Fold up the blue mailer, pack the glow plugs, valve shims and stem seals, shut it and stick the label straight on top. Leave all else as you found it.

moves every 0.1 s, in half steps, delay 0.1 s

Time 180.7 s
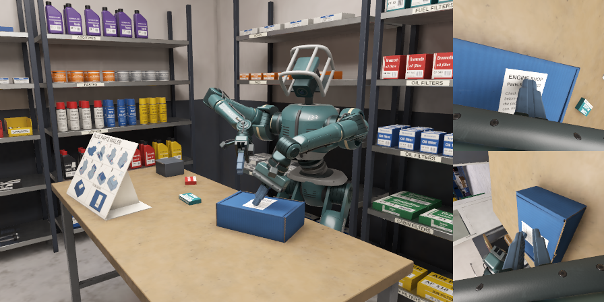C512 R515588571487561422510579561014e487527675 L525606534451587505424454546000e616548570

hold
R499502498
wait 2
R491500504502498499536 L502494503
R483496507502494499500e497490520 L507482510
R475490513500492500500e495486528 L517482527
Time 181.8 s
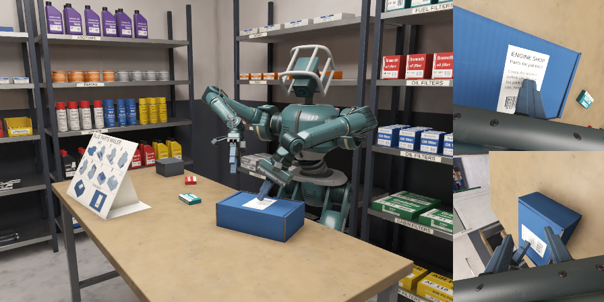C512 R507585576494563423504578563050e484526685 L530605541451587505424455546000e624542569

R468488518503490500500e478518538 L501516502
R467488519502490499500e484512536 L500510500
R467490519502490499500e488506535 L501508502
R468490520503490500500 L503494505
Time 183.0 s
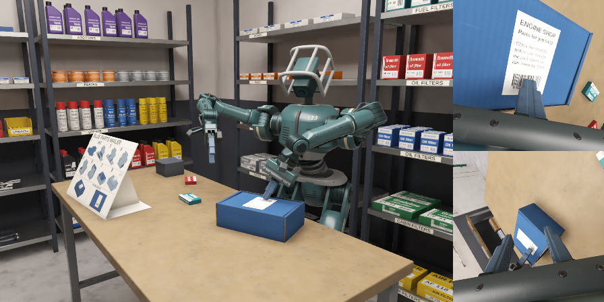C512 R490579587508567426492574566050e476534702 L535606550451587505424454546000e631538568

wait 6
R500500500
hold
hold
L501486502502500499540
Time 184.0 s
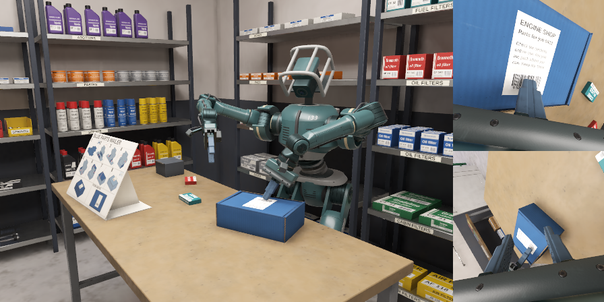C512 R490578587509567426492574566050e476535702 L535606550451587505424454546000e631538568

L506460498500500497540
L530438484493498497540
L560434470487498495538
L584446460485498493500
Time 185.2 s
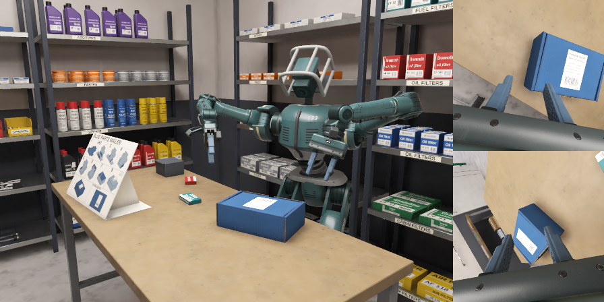C512 R490578587509567426492574566050e476535702 L579581529463590476417479551050e668531575

L536488482493498497500
L517494490
L505498497499500498500
hold
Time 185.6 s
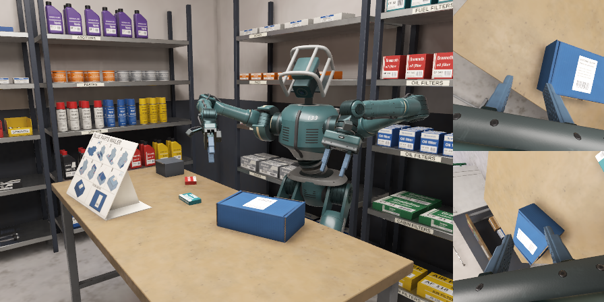C512 R490578587509567426492574566050e476535702 L585578526464589472416482551050e672532575

hold
hold
hold
hold
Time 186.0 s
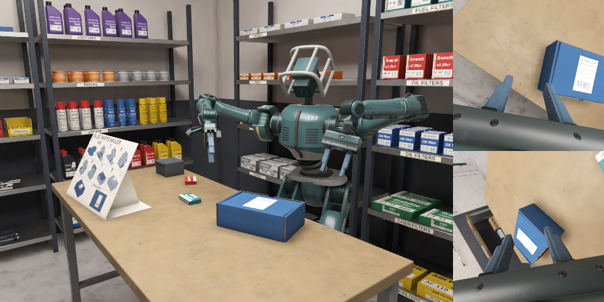C512 R490578587509567426492574566050e476535702 L585578526465589472416483551050e671532575

hold
hold
hold
hold
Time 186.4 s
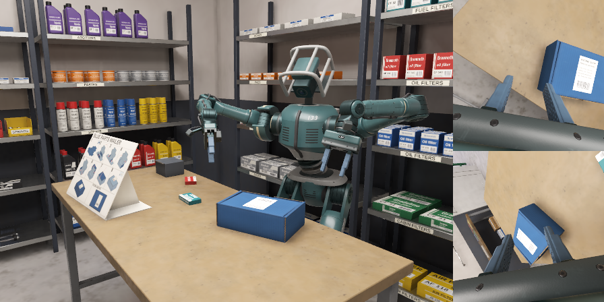C512 R490578587509567426492574566050e476535702 L585578526465589472416483551050e671532575

done
